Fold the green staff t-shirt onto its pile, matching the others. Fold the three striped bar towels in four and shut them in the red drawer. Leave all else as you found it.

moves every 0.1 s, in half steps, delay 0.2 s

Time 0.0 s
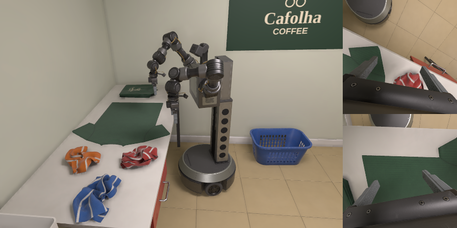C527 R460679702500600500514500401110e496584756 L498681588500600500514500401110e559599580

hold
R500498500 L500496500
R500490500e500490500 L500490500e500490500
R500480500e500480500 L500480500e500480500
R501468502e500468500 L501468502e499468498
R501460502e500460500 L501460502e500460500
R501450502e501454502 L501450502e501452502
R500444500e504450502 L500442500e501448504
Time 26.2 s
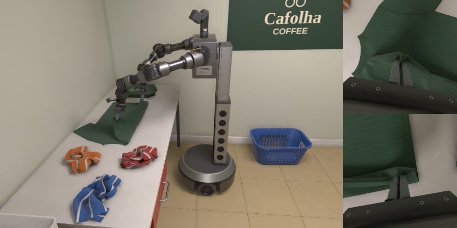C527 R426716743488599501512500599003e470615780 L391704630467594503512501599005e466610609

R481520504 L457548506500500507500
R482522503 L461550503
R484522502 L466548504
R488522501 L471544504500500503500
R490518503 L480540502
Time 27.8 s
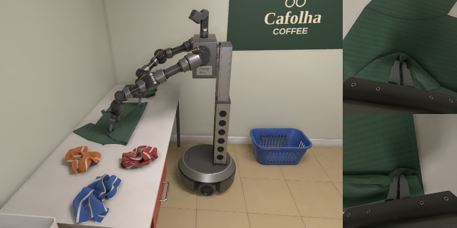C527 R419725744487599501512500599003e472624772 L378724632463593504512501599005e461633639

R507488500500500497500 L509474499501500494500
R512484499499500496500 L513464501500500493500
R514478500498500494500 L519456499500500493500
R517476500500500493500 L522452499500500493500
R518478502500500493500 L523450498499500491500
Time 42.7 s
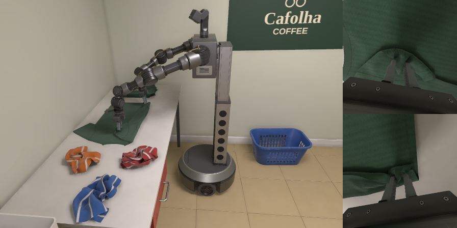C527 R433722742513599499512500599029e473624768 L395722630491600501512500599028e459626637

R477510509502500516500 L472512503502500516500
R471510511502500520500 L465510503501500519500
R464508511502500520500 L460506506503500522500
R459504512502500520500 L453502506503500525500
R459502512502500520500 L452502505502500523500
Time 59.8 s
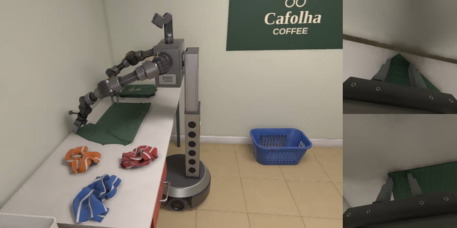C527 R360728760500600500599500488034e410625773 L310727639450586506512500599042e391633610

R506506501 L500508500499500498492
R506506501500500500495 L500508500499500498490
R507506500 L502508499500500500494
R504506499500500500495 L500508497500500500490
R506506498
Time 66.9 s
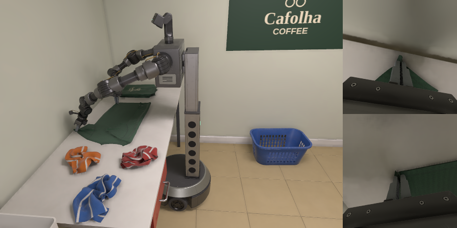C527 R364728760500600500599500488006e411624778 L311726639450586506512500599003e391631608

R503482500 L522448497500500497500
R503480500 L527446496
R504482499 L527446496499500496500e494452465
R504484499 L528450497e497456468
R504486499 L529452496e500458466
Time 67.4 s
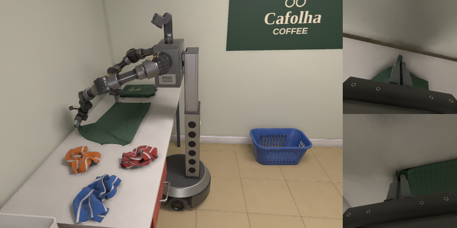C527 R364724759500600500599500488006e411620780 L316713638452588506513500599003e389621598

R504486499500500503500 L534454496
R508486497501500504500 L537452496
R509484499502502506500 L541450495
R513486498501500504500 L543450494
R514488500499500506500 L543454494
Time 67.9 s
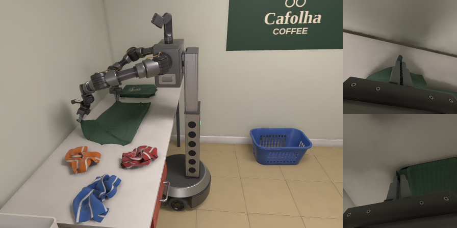C527 R366720759497600501599503488006e412618784 L325701637453588506513500599003e390611588

R514488500499500506500 L545460495
R514490500501500504500 L548464495499498498500
R515490497501500504500 L550472494
R515492497501500504500 L550478494
R513492498500500507500 L553486494501500502500
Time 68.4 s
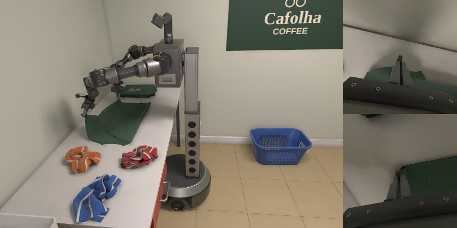C527 R369718759493600501599507488006e415616790 L335692636453588505512500599003e392605581

R513494498501500509500 L554490493
R516496498501500509500 L557494494501500504500
R516496498500500507500 L559494493499500506500e508496480
R516496498500500507500 L559496493500500507500e507492483
R517496500501500509500 L560496491502500506500
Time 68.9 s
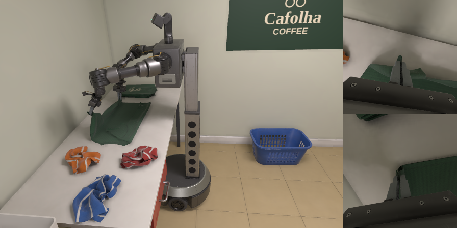C527 R373716758487599502598513488006e418615795 L349688635451587506512500599003e395604574

R518498497501500509500 L559498493501500504500
R516498498501500509500 L559500493501500504500
R513500498501500509500 L554502493500500507500
R514502500503500510500 L554506493500500507500
R514504500501500512500 L553516494500500507500
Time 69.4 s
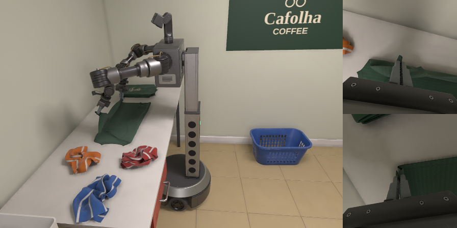C527 R376715758479598503597521488006e420615799 L363688633446584507512500599003e397604571

R514504500501500512500 L553524494500500507500
R513506498501500512500 L553532494500500507500
R513506498501500512500 L550536494500500507500
R512508499501500512500 L547540494500500507500e489538533
R512508499501500512500 L544540493500498507500e480530551
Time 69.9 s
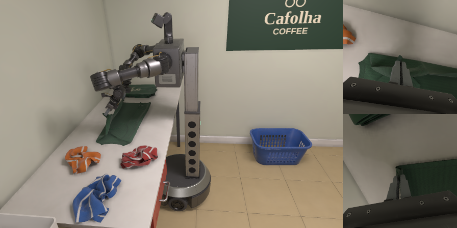C527 R380716757470595504595530489005e424617803 L376693631440580507512500599003e396611574

R510508497501500509500 L538536495500498507500e474522567
R509506499501500509500 L535536497e463510610
R507506500501500509500 L527532496501500504500e456496666
R510508500501500509500 L514524495e465488675
R508508501501500509500 L500510497498500504500e480488613
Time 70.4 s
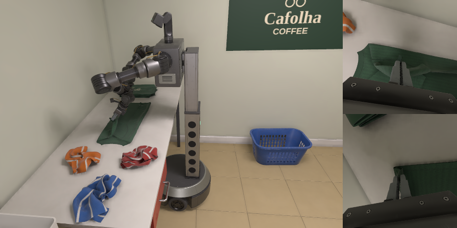C527 R383718757461592505591539489005e426620805 L388703630436576509512499599003e388615597

R508506501 Le494496546
R503500498
hold
hold
hold
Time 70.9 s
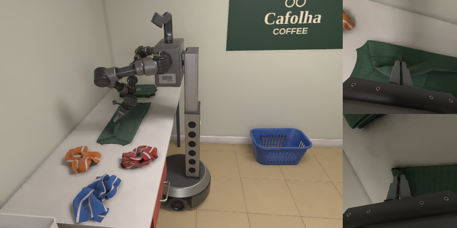C527 R384719757458590506590543489005e427622805 L388705630435575508512500599003e386614611

L501500502
hold
R500498500
hold
hold
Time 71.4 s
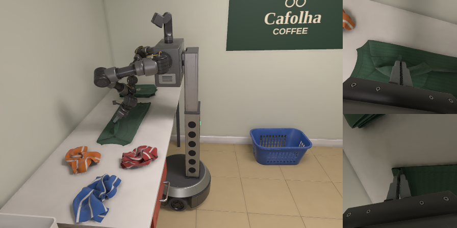C527 R384719757458590505590543489005e427622805 L388705630435575508512500599003e386614611

hold
hold
hold
hold
hold
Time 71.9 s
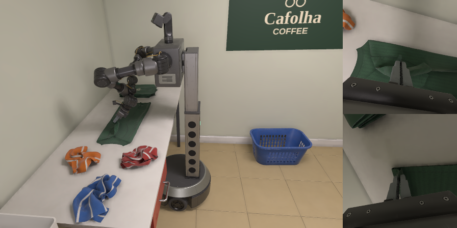C527 R384719757458590505590543489005e427621806 L388705630435575508512500599003e386614611

hold
hold
hold
R502502499500500503500 L512512499501500494500e511506419
R503502500 L513518501500500493500e528518343
R504504499501500504500 L513522498500500490500e553534310
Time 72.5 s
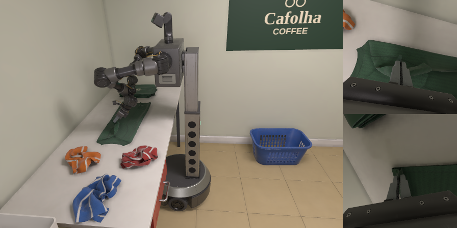C527 R384719757457590505589543489005e427622806 L389706630436576508512500599003e387615607

R505502497501500504500 L516520498500502490500e561544348
R509510499502500506500 L526530501501502487500e555552395
R507508503500500507500 L526532506500502486500e546546433
R505510504499500506500 L523534505500500486500e531534461
R504506502499500506500 L520530500500500486500e519520479
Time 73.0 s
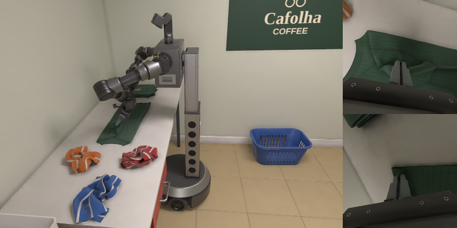C527 R385721757453588506587548489005e429624807 L393714629445583507512500599003e399625575

R504504499501500504500 L516524498499500488500
R503504498 L513518498
R502502499500500503500 L507510500499500496500
hold
R501500502500500500500
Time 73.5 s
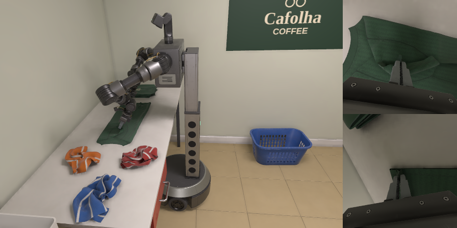C527 R386722757450587506586550489005e430626808 L396719629450587506512500599003e401629572

L500500500
hold
hold
hold
hold
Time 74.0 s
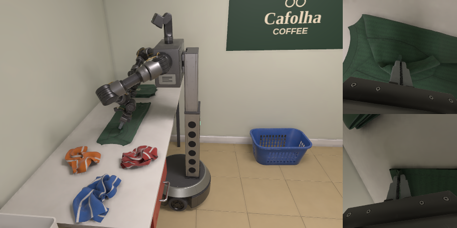C527 R386722757450587506586550489005e430626808 L396719629451587506512500599003e401628572

hold
R508502497500500497500 L500502497501500502500
R515502497501500492500 L500504497500500503500
R519504496500500486500 L500506497
R516504498497500482505 L500506500500500500510
R512506499498500480500 L500506500500500497509
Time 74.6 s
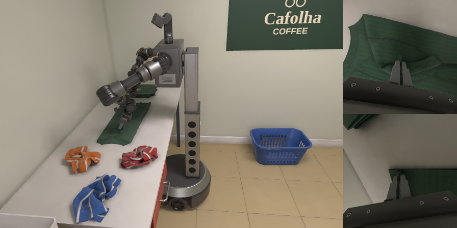C527 R388722757453588506588547490005e429625807 L396719629450586506512500599003e402629571

R509502499498500480510e482484486 L501506502499500496516
R509502499497500478500e482482486 L504508499500500493500
R512502499498500477505 L509510499499500491518
R519504499497500475500 L516510498499500488500
R523504498497500475500 L523510498498500487500
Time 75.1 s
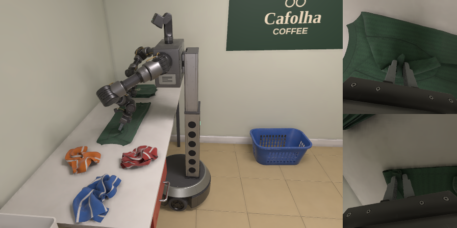C527 R391724756470595504595530489020e426622804 L397721629453588506512500599029e402629571

R529506496497500475500 L531510495498500484500
R533506494497500475500 L537508496498500480500
R535506494497500475500 L543506494497500478500
R535506497497500475500 L547504494497500475500
R532504497498500484500 L548504495497500475500
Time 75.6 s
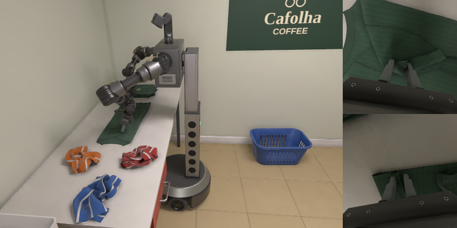C527 R397725755491600501599509488020e424622801 L404724628466594504512500599030e400629574

R532502497 L545502495497500475505
R529500496 L541504495497502478500
R528500497500500500504 L534504496497500478524e493492505
R520498498 L520506498499500481500e495488503
R516496498500500500510 L510506500498500484526e495490503
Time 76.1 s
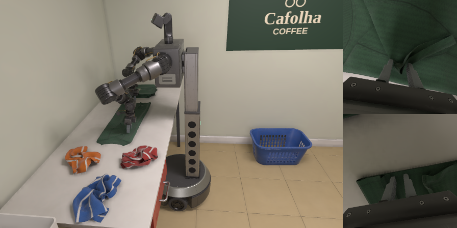C527 R405726755500600500599500488020e424622802 L415725626485599502512500599042e399628575

R512490499 L504504499498500484500e498494501
R507484500500500500510 L503500500498500487521
R502474499 L499494498499500491500
R500464500 L500488500
R493454505 L500476500
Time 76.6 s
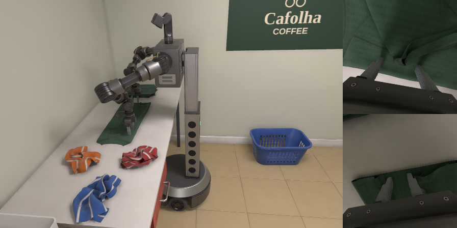C527 R408722754500600500599500488040e425621803 L417725626499600500512500599090e398625576

R485442510e496450508 L501460502
R472430515e495440506 L498440504
R458418517 L496424508500500500490
R451414518 L494414512
R452416519 L492414513500500500484
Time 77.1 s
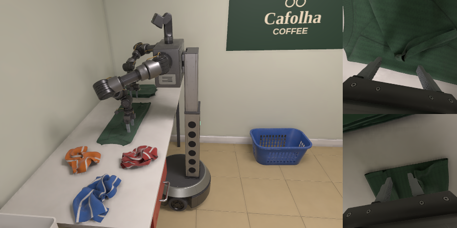C527 R403707757500600500599500488040e424609806 L416714627499600500512500599086e396617576

R463432517 L490432514
R473452514 L490454514
R485476510 L493478507
R493492505 L497492502
hold
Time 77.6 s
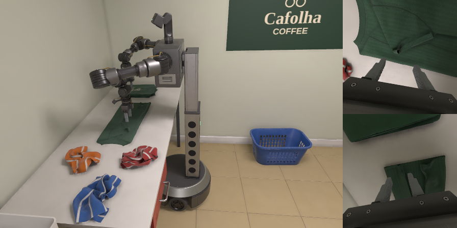C527 R395692761500600500599500488040e425599807 L414699630499600500512500599070e393604579

hold
hold
hold
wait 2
R502500499
hold
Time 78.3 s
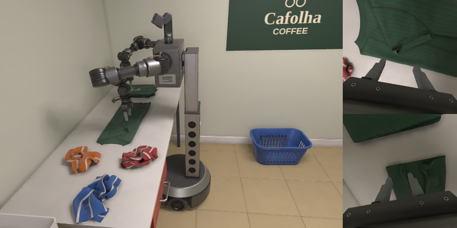C527 R395692761500600500599500488040e425599807 L414699630499600500512500599070e393604579

hold
R500500500
hold
L496500501500498500500
L485500503500494500500
L471500504500488500500
L462502505500482500500e500488497
L456506504500478500500
L455508505500478500500
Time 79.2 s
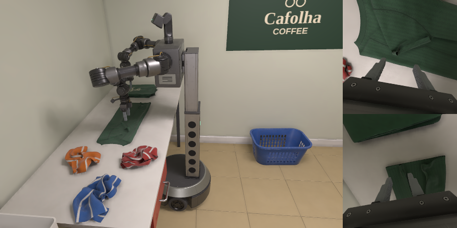C527 R395692761500600500599500488040e425599807 L409699631499600500505500600070e393603579

L457512506500476500497
L460514506500476500497
L467518506500476500500
L470520506500476500500
L473522504500474500500
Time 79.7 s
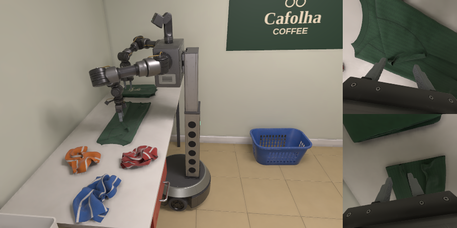C527 R395692761500600500599500488040e425599807 L400701632500600500486500599067e393604579

L478524503500474500500
L483526504500474500500
L486526505500476500500
L488530504500476500500
L491532504500476500500
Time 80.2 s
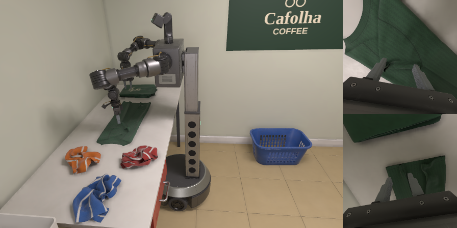C527 R395692761500600500599500488040e425599807 L394708633500600500463500593067e393609580

L495534503500476500500
L498534504500478500500
L501540504500484500500
L507548507e499530516
L512546506
